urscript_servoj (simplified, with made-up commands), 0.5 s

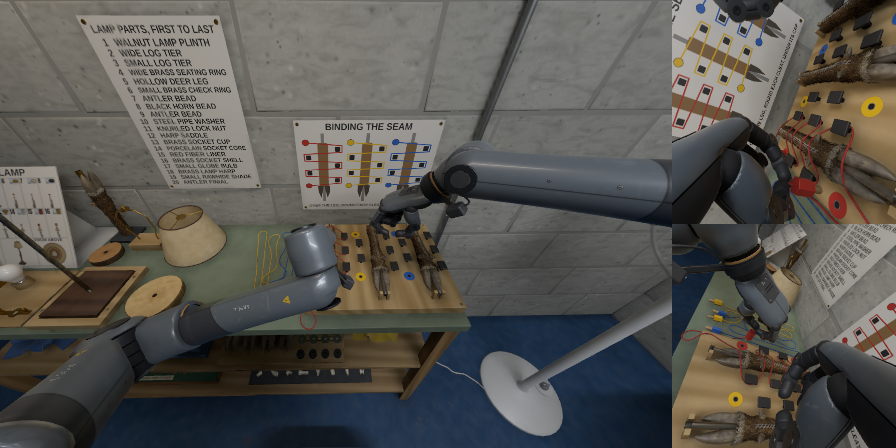R joints 97 84 -90 122 113 -44 -13, 529 -134 924, 0 0 -100, 45 89 0, 4, tips 17 32 108, 25 60 109, 6 44 75, -13 40 67. L joints 41 36 -55 125 8 -98 41, 527 54 850, 24 35 -91, -92 39 -10, 0, tips 17 -39 107, 24 -50 108, 6 -45 64, -14 -43 56. Torso joints 521. Base. Head 0 40. Camera 135 0 1286, 77 0 -64, 0 -100 0
right: servoj([1.6893, 1.4745, -1.5687, 2.1307, 1.9738, -0.7600, -0.2216])
right: rq_move(244)
right: set_thumb([0.017, 0.032, 0.108])
right: set_index([0.025, 0.060, 0.109])
right: set_middle([0.006, 0.044, 0.075])
right: set_ring([-0.013, 0.040, 0.067])
left: servoj([0.7081, 0.6201, -0.9635, 2.1849, 0.1430, -1.7056, 0.7128])
left: rq_move(255)
left: set_thumb([0.017, -0.039, 0.107])
left: set_index([0.024, -0.050, 0.108])
left: set_middle([0.006, -0.045, 0.064])
left: set_ring([-0.014, -0.043, 0.056])
set_torso([0.521])
set_base([0.000, 0.000, 0.0000])
set_head([-0.0015, 0.6968])

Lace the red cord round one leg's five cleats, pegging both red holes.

right: rq_move(245)
right: set_ring([-0.013, 0.041, 0.067])
left: servoj([0.7023, 0.6200, -0.9695, 2.1822, 0.1349, -1.6986, 0.7166])
left: rq_move(254)
left: set_thumb([0.019, -0.044, 0.105])
left: set_index([0.023, -0.046, 0.105])
set_base([0.000, 0.000, 0.0001])
